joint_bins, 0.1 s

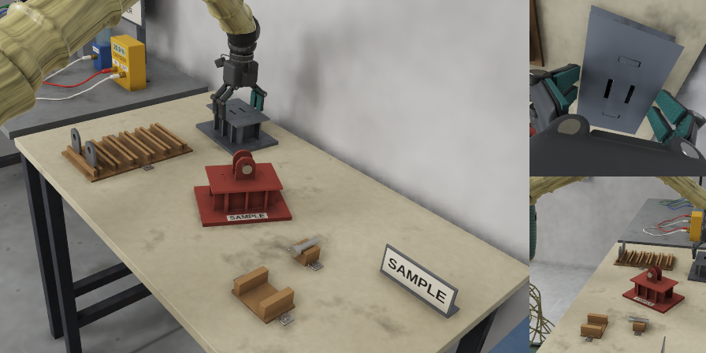R joints 116 5 10 63 -14 -54 -54, 961 -217 75, 0 0 -100, 88 -47 0, 112. Torso joints 666. Base. Camera -286 -851 708, 79 34 -51, 44 -90 8

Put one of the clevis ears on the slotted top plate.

136 127 128 139 128 131 131 255 128 128 128 128
